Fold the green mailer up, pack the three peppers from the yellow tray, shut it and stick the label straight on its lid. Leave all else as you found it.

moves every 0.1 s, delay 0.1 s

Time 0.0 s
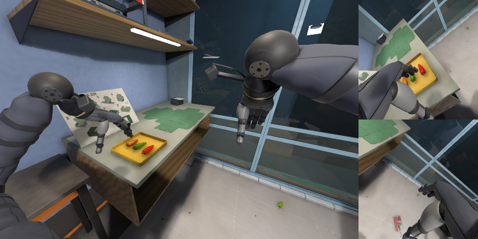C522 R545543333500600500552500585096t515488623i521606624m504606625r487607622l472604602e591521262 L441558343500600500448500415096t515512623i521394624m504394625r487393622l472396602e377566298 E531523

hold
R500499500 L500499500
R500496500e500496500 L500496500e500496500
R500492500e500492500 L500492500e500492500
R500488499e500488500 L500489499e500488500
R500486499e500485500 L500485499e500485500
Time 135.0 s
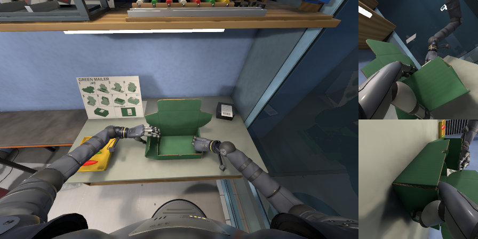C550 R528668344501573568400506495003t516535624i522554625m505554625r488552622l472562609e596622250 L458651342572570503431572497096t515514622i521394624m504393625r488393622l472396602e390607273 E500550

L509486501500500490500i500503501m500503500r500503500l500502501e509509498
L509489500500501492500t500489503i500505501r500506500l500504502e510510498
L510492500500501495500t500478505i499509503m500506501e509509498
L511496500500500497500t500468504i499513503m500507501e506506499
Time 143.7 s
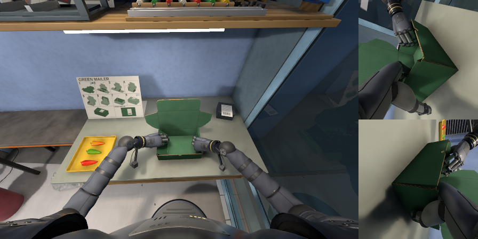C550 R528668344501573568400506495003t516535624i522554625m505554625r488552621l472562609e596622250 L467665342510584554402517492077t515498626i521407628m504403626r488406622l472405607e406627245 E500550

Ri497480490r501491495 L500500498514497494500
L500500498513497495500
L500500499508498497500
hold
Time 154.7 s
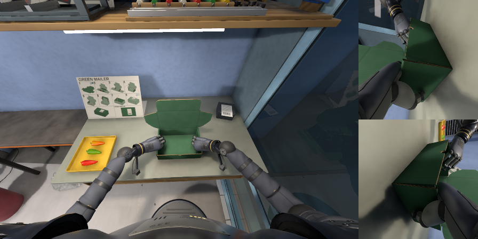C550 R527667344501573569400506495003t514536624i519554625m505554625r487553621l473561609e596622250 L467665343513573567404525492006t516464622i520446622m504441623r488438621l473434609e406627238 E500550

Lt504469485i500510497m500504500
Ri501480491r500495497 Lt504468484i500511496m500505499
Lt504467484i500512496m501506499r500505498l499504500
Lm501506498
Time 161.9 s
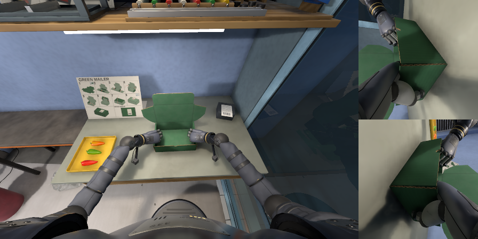C550 R521668357496574567400496499004t514535624i521554625m504556626r487556622l473561609e578629255 L460668355497575567400503492004t515461624i520443625m505442626r487440621l473433609e409627250 E500550

Re467511489
Re476507493
L500500500i500511496m500509496r500502499
hold
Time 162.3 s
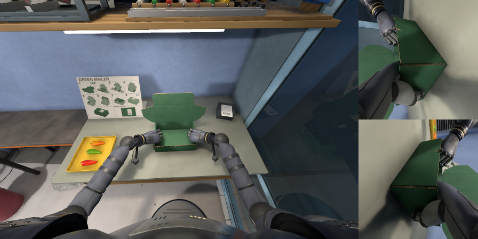C550 R521668356496574567400496499004t515535624i521554625m504555626r487556622l473561609e569632252 L460668355497575567400503492004t515462624i520443625m504442626r487440621l473433609e409627250 E500550

hold
R501500500500500500500t500513496i499493498m500497499r500498499 Lt501487496i499507498m500505498r500501500
Rt500502500i500499500m500499500r500499500 Lt500498500i500501500m500501500r500500501
Rt500499500i500501500m500501500r500501500l500501500 Lt500501500i500499500m500499500r500499500l500499500
Rt500498500i500502500m500503500r500503500l500503500 Lt500502500i500497500m500497500r500497500l500497500
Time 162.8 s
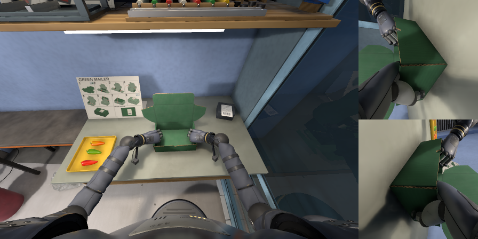C550 R521668356497574567400497499006t515534625i521555626m504556626r487557622l473561609e569632252 L460668355497575567400503492006t515463625i521442626m504441626r487440622l473433609e409627250 E500550

Rt500497499i500503499m500504499r500504500l500504500 Lt500503499i500496499m500496499r500496500l500496500
R500500500t500494500i500508500m500507500r500506500l500507500 Lt500507500i500494500m500494500r500493500l500493500
Rt500487500i500517499m500513500r500512500l500513501 Lt500514500i500488500m500488500r500490500l500490500
Rt500490500i500514500m500512500r500510500 Lm500491500r500491500
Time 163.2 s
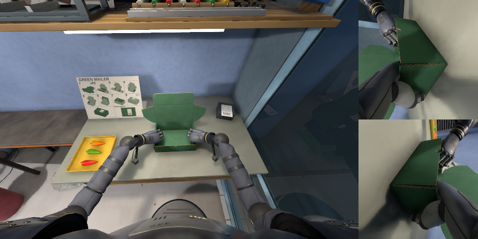C550 R521668356497574567400497499023t515527624i521565626m504565626r487565622l473571609e569632252 L460668355497574567400503492022t515471625i521434625m504433626r487432621l473425609e409627250 E500550

Rt500494500i500508500r500508500l500504500 Li500494500r500495500l500497500
Ri500501500 Ll500502500
Ll500504500
hold
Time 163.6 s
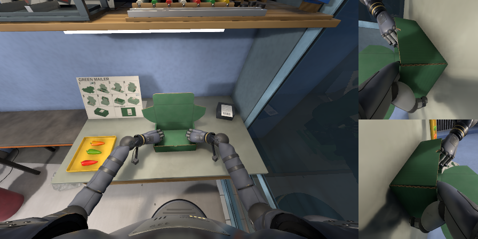C550 R521668356497574567400497499037t515521624i521572625m504573625r487573622l473574609e569632252 L460668355497574567400503492035t515478624i521428625m504428625r487427621l473423609e409627250 E500550

R500495498 L500496498
R500483493 L500483492
R501472488498500500500t500494500i500507500m500506500r500507500l500507500 L500472488499499499500t500506500i500493500m500493500r500494500l499494500
R502470487493501502500t500493500m500507500 L499469487494499498500t500507500r500493500l500494500
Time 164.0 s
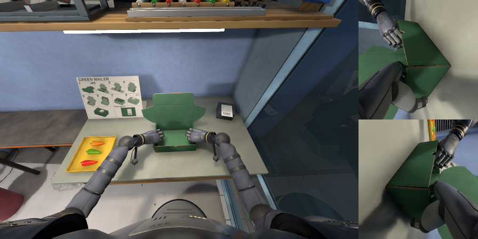C550 R521663354497574567400497499037t515521624i521573625m504573625r487573622l473575609e569632250 L460663352497575567400504492036t515479624i521428625m504428625r487427621l473425609e408627248 E500550

R504472489488501502500e502499508 L498472488489499497500l500495500
R504473492486501502500l500502500 L497473490487498496500i500498500
R504474492486502502500 L497474490486498496500
R504474491487502503500 L497473489487499496500
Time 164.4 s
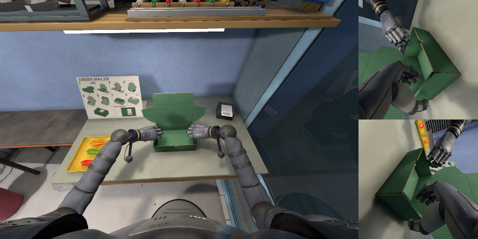C550 R523650348495586551400493502050t515514624i521579625m504580625r487580622l473582609e572631254 L459650346500586552401507488049t515485624i521421625m504421626r487420621l473418609e403624251 E500550

R507475490487502503500 L495474488487498496500
R514479491488504502500 L488479488488496497500e494495505
R519484492488506501500 L482484489488494497500e492495501
R521486491488507501500 L480487489488493497500
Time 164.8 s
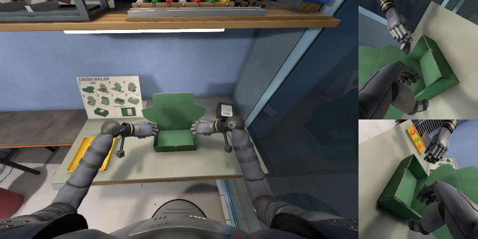C550 R527642345494592538401491508050t515514624i521579625m504580625r487580622l473582609e573629259 L455642341502593538402509483049t515485624i521421625m504421626r487420621l473418609e401623254 E500550

R522486491488507502500 L479486490489493498500
R522486491488507502500e506496505 L479486490489493498500
R518489493490506501500 L483488491490494498500
R510494497 L491494495
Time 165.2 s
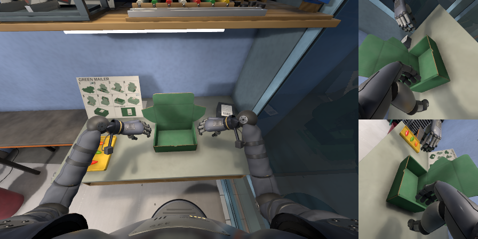C550 R537636340495598520403491521050t515514624i521579625m504580625r487580622l473582609e577627261 L446636336503598520405509470049t515485624i521421625m504421626r487420621l473418609e395619253 E500550

hold
R500500500
L500500500
L493501501499497499500t500497500i500501500m500501500r500503500l500502500
L477504503498490499500t501491499i500504499m500502499
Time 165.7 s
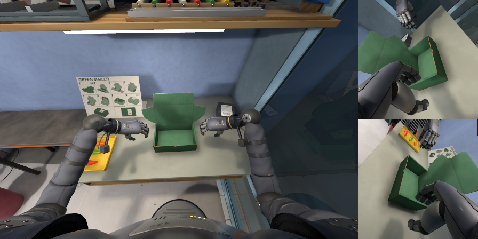C550 R538635340495598519403491521050t515514624i521579625m504580625r487580622l473582609e578627262 L445635335503598519405509469049t515485624i521421625m504421626r487420621l473418609e394619253 E500550

L463507506498485499500t500497500i500501500m500501500
L457507507498483499500t500501500i500501500m500501500e494499485
L456507507497482499500
L457507507497482499500
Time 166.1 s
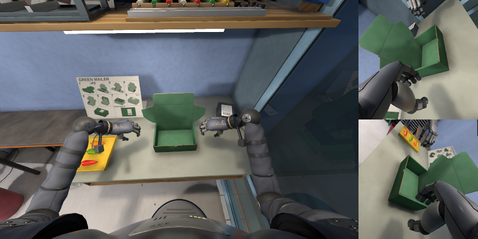C550 R538635340495598519403491521050t515514624i521579625m504580625r487580622l473582609e578627262 L429638338501599516415509449044t515482624i521423625m504422625r487423621l473420609e392618247 E500550

L458507507497482499500
L457507507498482499500
L457507507498482499500
L457507507497482499500e499500498
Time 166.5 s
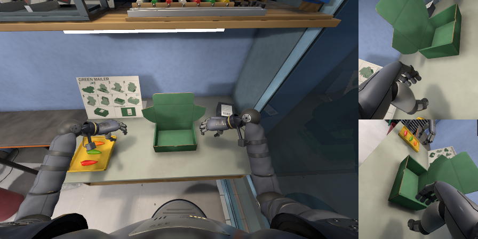C550 R538635340495598519403491521050t515514624i521579625m504580625r487580622l473582609e578627262 L411641341499599512432508427045t515483624i521423625m504423625r487423621l473420609e389616244 E500550

L457507507497482499500
L458507507497482499500
L458506507497482500500
L457506507498482500500
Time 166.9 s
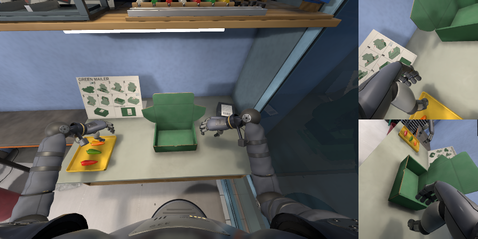C550 R538635340495598519403491521050t515514624i521579625m504580625r487580622l473582609e578627262 L394643343499600508451506413045t515483624i521423625m504423625r487423621l473420609e389616244 E500550

L457507507498482499500
L457507507497482499500
L457507507497482499500
L457506507498482499500
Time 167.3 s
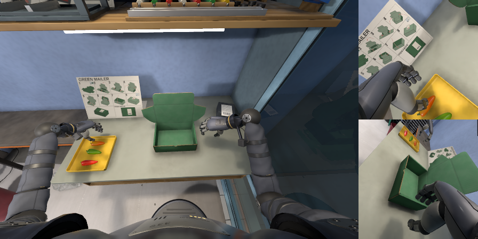C550 R538635340495598519403491521050t515514624i521579625m504580625r487580622l473582609e578627262 L374647347499600503479502402045t515483624i521423625m504423625r487423621l473420609e387613248 E500550

L464506505498485500500
L481503503499492500500
hold
hold
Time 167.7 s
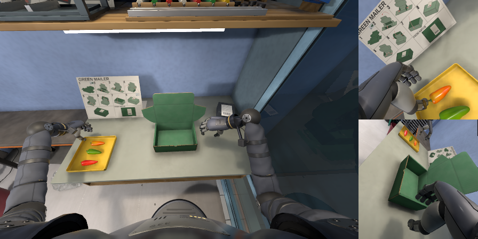C550 R538635340495598519403491521050t515514624i521579625m504580625r487580622l473582609e578627262 L362649348501600500496500400045t515483624i521423625m504423625r487423621l473420609e386612251 E500550

hold
hold
L501512498500498500500
L503524497500496500500
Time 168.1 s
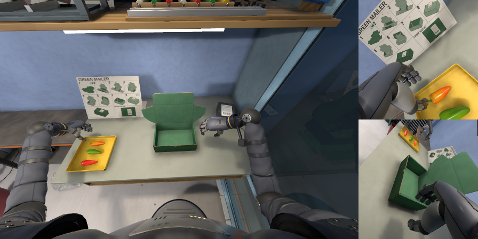C550 R538635340495598519403491521050t515514624i521579625m504580625r487580622l473582609e578627262 L362649348500600500496500400045t515483624i521423625m504423625r487423621l473420609e386613251 E500550

L504530496500495500500
L504529497500495501500e515512498
L503531498
L501533499500499500500
